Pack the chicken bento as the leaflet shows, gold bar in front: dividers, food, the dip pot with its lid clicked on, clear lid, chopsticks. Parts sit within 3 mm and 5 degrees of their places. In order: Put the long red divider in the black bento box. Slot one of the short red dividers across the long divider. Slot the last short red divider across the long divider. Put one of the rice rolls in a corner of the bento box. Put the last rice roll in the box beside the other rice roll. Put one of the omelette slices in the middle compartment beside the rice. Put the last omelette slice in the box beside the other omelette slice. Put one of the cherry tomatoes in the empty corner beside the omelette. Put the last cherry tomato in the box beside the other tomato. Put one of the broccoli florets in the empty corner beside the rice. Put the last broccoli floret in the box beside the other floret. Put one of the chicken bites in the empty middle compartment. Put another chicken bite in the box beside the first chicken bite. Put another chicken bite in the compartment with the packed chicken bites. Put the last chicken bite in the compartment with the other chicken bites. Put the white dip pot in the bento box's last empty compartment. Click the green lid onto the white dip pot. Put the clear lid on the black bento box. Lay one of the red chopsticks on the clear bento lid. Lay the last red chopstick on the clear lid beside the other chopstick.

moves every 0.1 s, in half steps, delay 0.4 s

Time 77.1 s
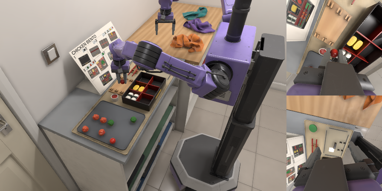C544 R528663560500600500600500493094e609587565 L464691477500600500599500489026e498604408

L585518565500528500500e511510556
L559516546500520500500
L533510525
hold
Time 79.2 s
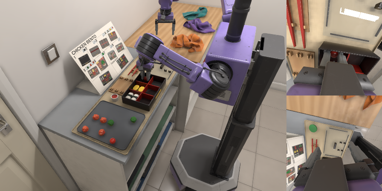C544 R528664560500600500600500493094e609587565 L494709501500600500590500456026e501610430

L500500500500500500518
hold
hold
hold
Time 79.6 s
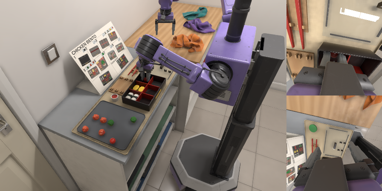C544 R528663560500600500600500493094e609587565 L494710501500600500590500456026e500611430

L500486500
L500462500
L499430498
L498402491
L490398467e508450444
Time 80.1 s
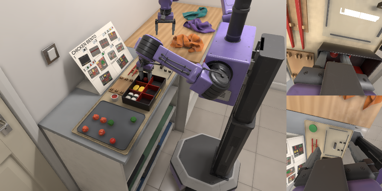C544 R528663560500600500600500493094e609587565 L494710501500600500590500456044e500611430

L476418430e500456418
L464450398e491470395
L454480377e490484384
L453498367e491496380
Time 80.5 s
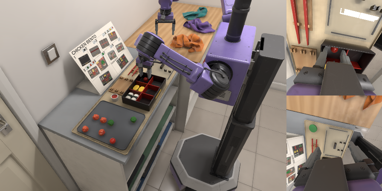C544 R527664560500600500600500493094e609587565 L494701501500600501590500456044e502606427

L454508365e495504379
L454510365e502510379
L454512365e507516380
L452512362e513524382
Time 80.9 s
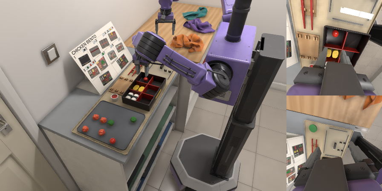C544 R528663560500600500600500493094e609587565 L489690488500600501590500456044e501600412

L452512362e521528384
L452512362e527534385
L454512363e532540388
L454512363e537546394
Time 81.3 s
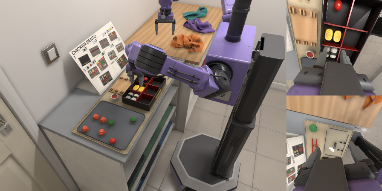C544 R528664560500600500600500493094e609587565 L481691466500600501590500456044e501601392

L454512363e539554401
L452512364e544558406
L452512364e547562413
L452514362e547570421
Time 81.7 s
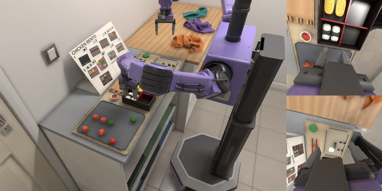C544 R528663560500600500600500493094e609587565 L473693444500600501590500456044e505606373

L454516363e547576429
L454522365e544578441
L456530371e541580451
L462536387
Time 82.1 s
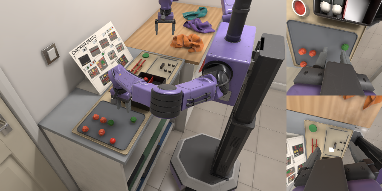C544 R528664560500600500600500493094e609587565 L466694423500600501590500456044e512615357

L471540410
L479534437
hold
L496510484
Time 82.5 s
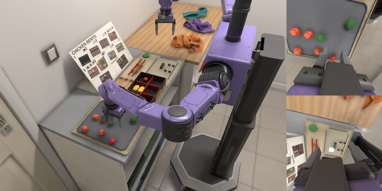C544 R528664560500600500600500493094e609587565 L458697401500600502590500456044e520628346

hold
hold
hold
L498508500498498501500
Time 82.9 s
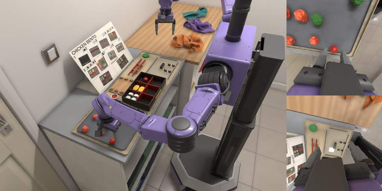C544 R527663560500600500600500493094e609587565 L454703390501600501590500456044e522635343

L499518498
L499530498
L500536498
L500536500
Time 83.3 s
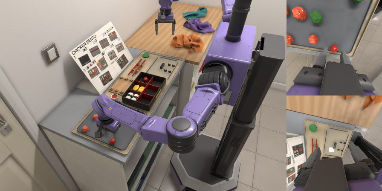C544 R528663560500600500600500493094e609587565 L454703389500600501590500456044e523635343

L500528500
L500518500
hold
hold
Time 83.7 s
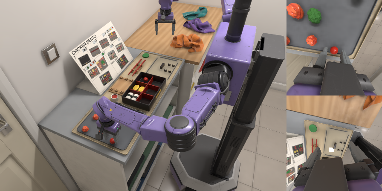C544 R528663560500600500600500493094e609587565 L454708389500600500590500457044e522634343

hold
L500500500500500500479
hold
hold
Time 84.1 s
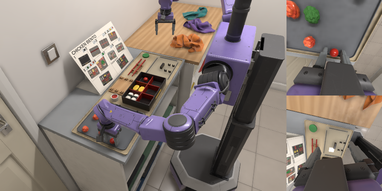C544 R528663560500600500600500493094e609587565 L453711389500600500590500457044e521633344

hold
hold
hold
L500496500
L500474500
